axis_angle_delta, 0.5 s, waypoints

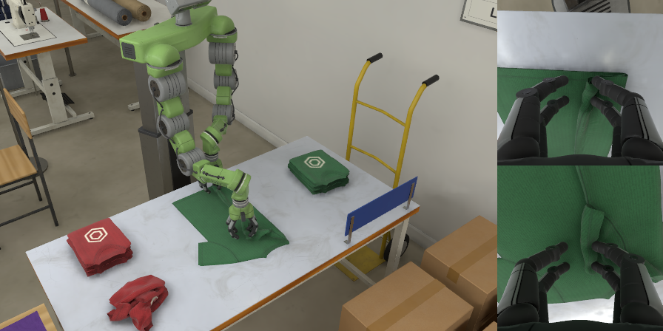R 494 -322 25, 2 5 -100, 75 65 4, 35, tips 18 -25 146, 18 25 146, -18 26 146, -18 -25 146. L 223 -139 25, -2 -5 -100, 39 92 -5, 35, tips 18 25 147, 18 -26 147, -18 -26 147, -18 26 147. Base. Camera 1240 -1530 1322, -42 71 -57, 86 51 -1

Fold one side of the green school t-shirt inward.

right position: -2.2 -1.8 -0.1; rotation: -0.93 0.38 0.04 2.8; gripper: 3.5; thumb: 0.0 0.0 0.0; index: 0.0 0.1 0.0; middle: 0.0 0.0 0.0; ring: 0.0 0.0 0.0
left position: -1.0 -2.3 0.1; rotation: -0.89 0.46 0.02 3.6; gripper: 3.4; thumb: 0.0 0.0 0.0; index: 0.0 -0.1 -0.1; middle: 0.0 0.0 0.0; ring: 0.0 0.0 0.0
base: 0.0 0.0 0.0
